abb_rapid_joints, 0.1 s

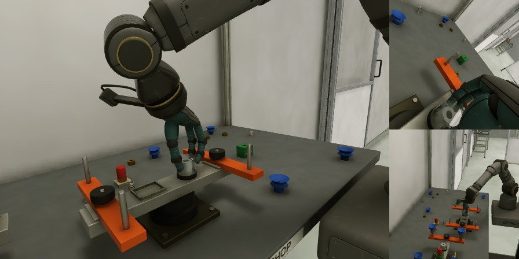R joints -48 33 8 83 -31 91 138, 370 281 97, 0 1 -100, 26 -97 0, 32, tips 8 17 104, 19 62 105, 3 61 105. Torso joints 519. Base. Camera 58 506 247, 76 -61 -23, -63 -77 -6
MoveAbsJ [-48.4,33.2,8.2,83.1,-31.2,90.6,138.4], vmax, fine, tool0;
g_MoveTo 32.1;
Set_thumb [7.9,16.6,104.2];
Set_index [18.7,61.6,105.2];
Set_middle [3.1,61.1,105.4];
Set_torso [519.3];
Set_base [0.0,0.0,0.0];

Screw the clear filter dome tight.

MoveAbsJ [-48.3,32.4,8.4,83.3,-31.8,90.6,136.5], vmax, fine, tool0;
g_MoveTo 38.0;
Set_thumb [9.4,12.1,104.2];
Set_index [18.7,66.0,105.2];
Set_middle [3.0,66.2,105.4];
